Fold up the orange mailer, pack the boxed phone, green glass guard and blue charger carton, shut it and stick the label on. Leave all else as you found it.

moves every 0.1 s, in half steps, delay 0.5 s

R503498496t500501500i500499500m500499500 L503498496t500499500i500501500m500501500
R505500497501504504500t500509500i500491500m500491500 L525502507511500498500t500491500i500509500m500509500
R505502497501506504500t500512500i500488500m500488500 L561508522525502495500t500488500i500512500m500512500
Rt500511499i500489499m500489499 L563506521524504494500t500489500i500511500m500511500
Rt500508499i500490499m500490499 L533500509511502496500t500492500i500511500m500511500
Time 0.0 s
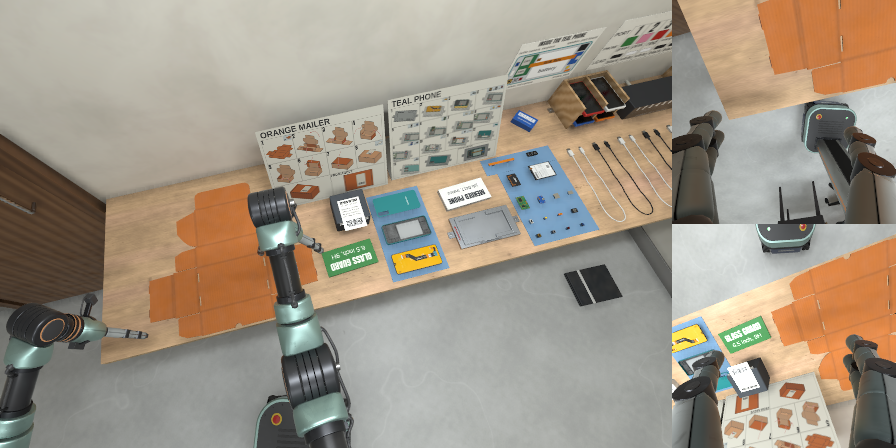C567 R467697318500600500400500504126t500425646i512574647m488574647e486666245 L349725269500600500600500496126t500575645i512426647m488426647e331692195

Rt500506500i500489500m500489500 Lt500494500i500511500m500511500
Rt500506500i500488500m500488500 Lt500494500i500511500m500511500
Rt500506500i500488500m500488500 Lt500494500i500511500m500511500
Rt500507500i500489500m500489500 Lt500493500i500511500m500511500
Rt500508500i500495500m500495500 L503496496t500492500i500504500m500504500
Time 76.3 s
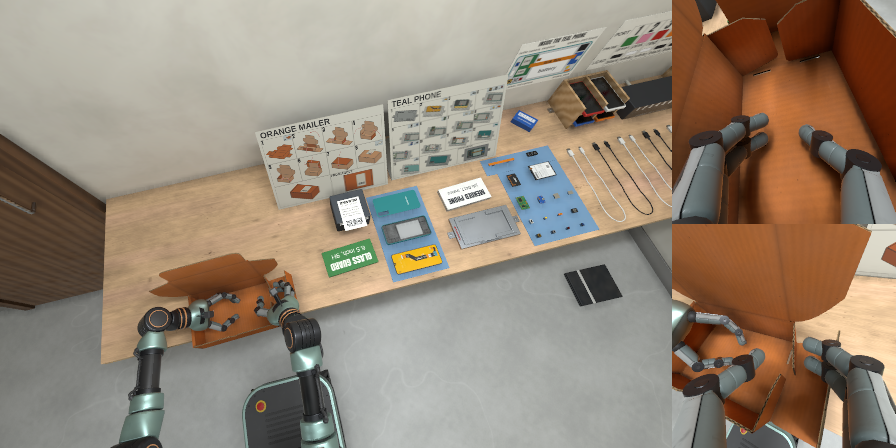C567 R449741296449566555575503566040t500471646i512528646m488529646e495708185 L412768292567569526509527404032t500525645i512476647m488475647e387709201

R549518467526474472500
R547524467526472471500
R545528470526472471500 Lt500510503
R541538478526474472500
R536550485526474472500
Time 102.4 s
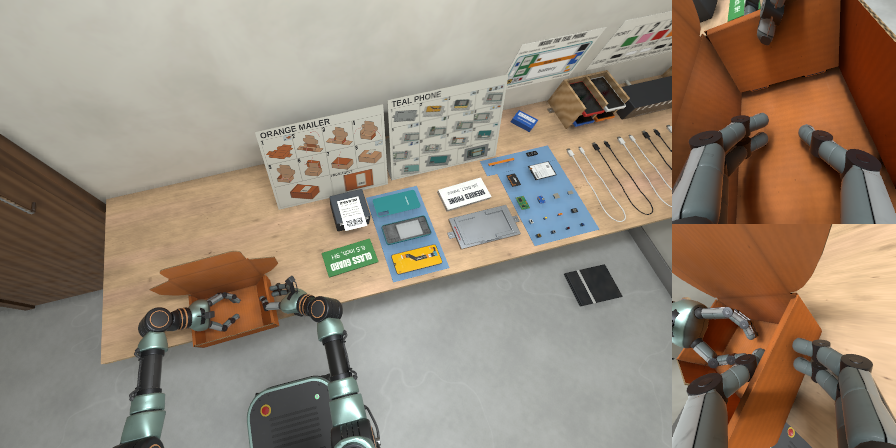C567 R442760301421554529558551564026t500474646i512517645m488518645e505712209 L412768292567570527510528404032t500525645i512476647m488475647e388708201

R464496515i500482493 L465524511 B487489500
R467496514i500482493m500489496 L467524510 B488490500
R469496514t500511497 L470524508 B489491500
R469496512i500482493 L472524509 B490491500
R471496511 L472524507 B490491500
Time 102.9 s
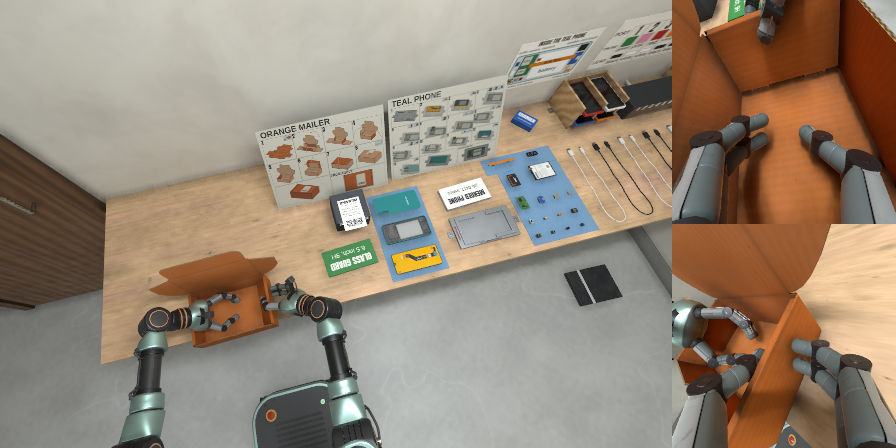C567 R442760301421554529558551563025t500474645i512516644m488517645e506711209 L412768292567570527510528404032t500525645i512476647m488475647e389706201

R472496509t500512497i500481493 L475524505 B491492500
R476498508i500481492 L477524504t500511503 B492494500
R478498508t500512496 L479524502 B493495500
R479498504 L482524500 B494495500
R481498502500496502500 L484524497 B496496500
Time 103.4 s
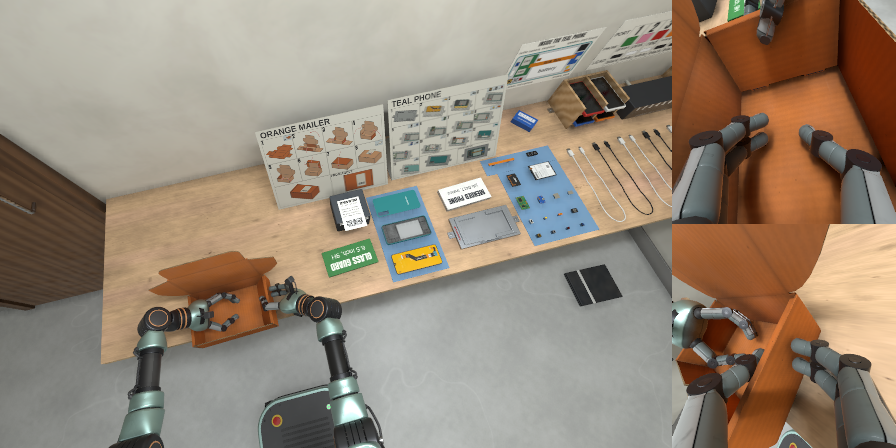C567 R442760301421554529558551563024t500475645i512516645m488516645e507710210 L412768292567570527509528404032t500525645i512476647m488475647e391702203

R486498499t500512496 L487524495 B497497500
R488498498i500480491 Lt500511503
Rt500513496
Rm500489496
hold
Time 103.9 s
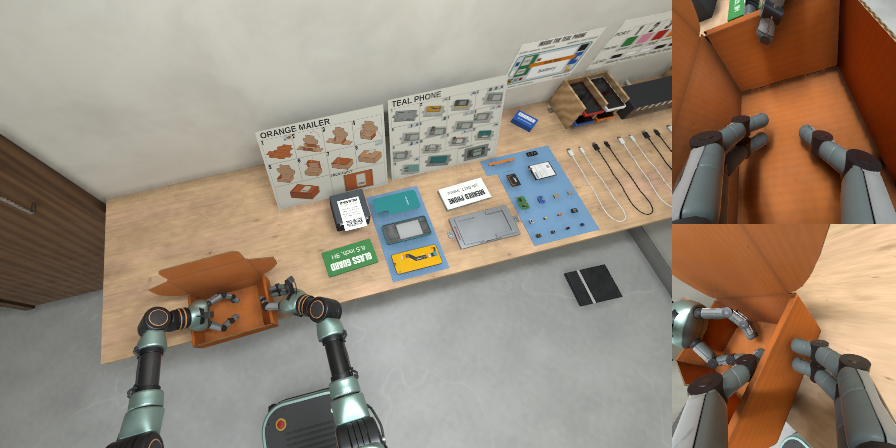C567 R442760301421554529558551563023t500475645i512516645m488516645e508709210 L412768291566570527509528404032t500525645i512476647m488475647e392700204

Rt500513495
Ri500479490
hold
Rt500513495
hold
Rt500514495i500479490 Lt500510503
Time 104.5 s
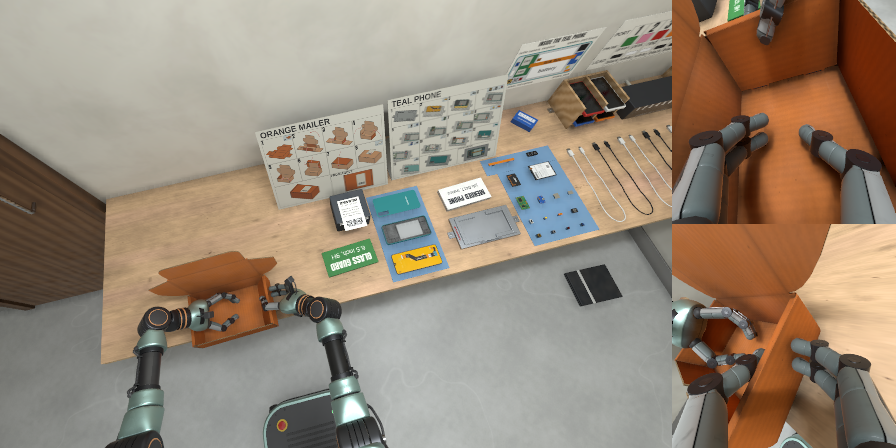C567 R442760301421554529559550563023t500475645i512516645m488516645e508709210 L412768291566570527509528404032t500525645i512476647m488475647e392699204

hold
R498500500500500500500t500514496i500478490 L498494500500500500500t500497502i500507500m500507500
Rm500490496 L500478500t500490501i500512500m500512500
L511470506499502504500t500486499i500512500m500512500
Ri500485493m500495498 L532478512492504509500t500491497i500504499m500504499
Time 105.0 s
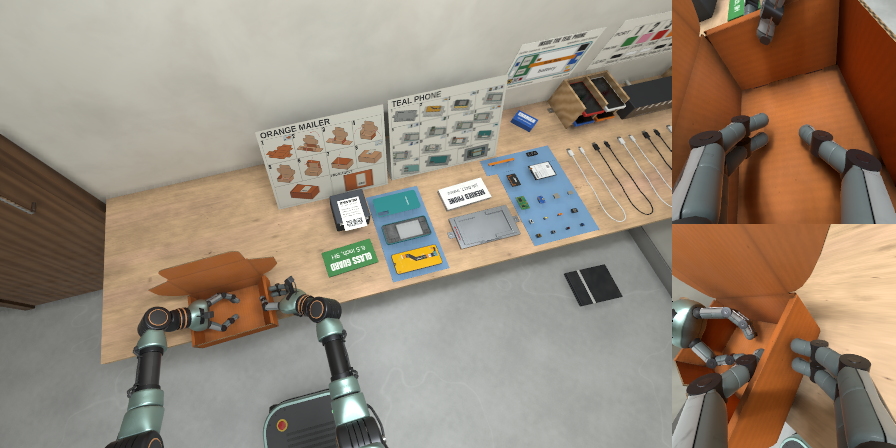C567 R442760301422554530559550563023t500475645i512515644m488516645e508709210 L412768292567570527510528404032t500525645i512476647m488475647e392699204

Ri500487494 L549490520488506510500t500486494i500510496m500509496
Ri500488494m500497499 L553498521488504508500t500481491i500515494m500514494
Ri500489495m500498499 L546502515493502507500t500483492i500514495m500513495
Ri500490495m500499500 L539502510497502504500t500491496i500508497m500507497
Rt500512496i500491496m500501500 L535502507t500510506i500493504m500493504
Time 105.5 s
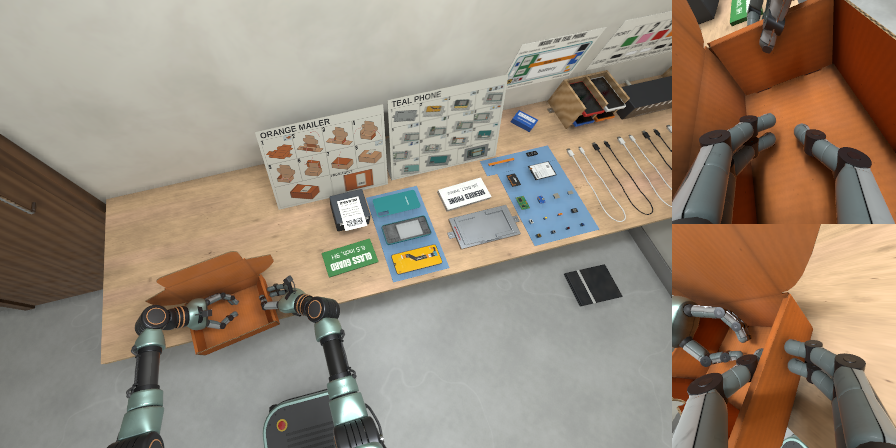C567 R441761302422555530560550563016t500476645i512508642m488511643e508709210 L413764293566571525508525404012t500515646i512486647m488487647e395700205

Ri500492496 L528502503
Ri500493497m500502501 L520500504t500509504
Rt500511496i500494497m500502501
Rt500510497i500495498 Li500499500
Ri500495498m500502501
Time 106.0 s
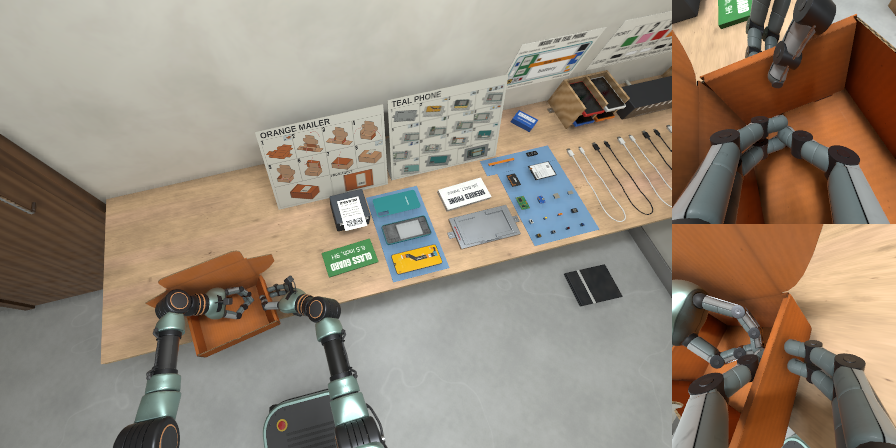C567 R441760302422555530559550563015t500477645i512509642m488511643e508709210 L425765297562577517504519402000t500502641i512496643m488496643e402695212

Rt500509497i500496499m500502501
Rt500508497i500497499m500502501
hold
Rt500507497i500498500
Rt500507498i500499500
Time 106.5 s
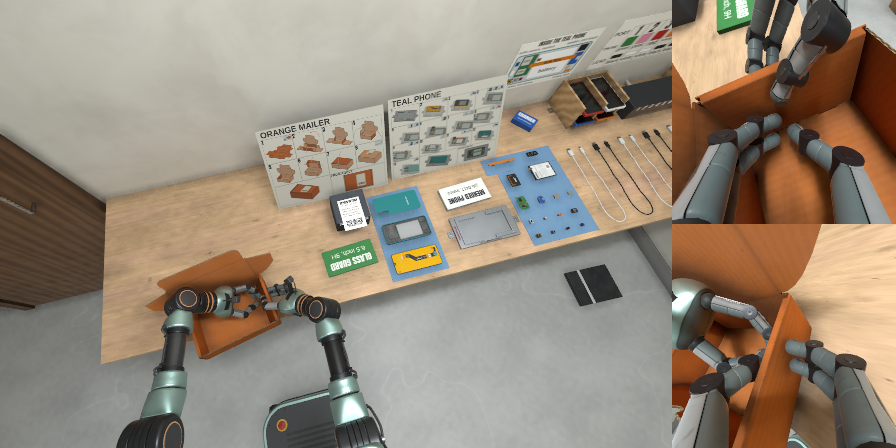C567 R441760301422555530559550563016t500479645i512510642m488514644e508709210 L429765298562576517504519402006t500512645i512489647m488489647e403695213

Rt500506498i500500501
Ri500500501
Rt500505498i500501501
Ri500501501
Ri500501501
Rt500504499i500501501
R502498498t500500499i500510502m500508501 L500502498
R503494495t500499500i500514502m500511501 L500508500
R502492492t500498500i500514502m500512501 L500510500
R497492493t500496501i500507501m500508501 L500510498
R495492493t500495501m500502500 L501506496
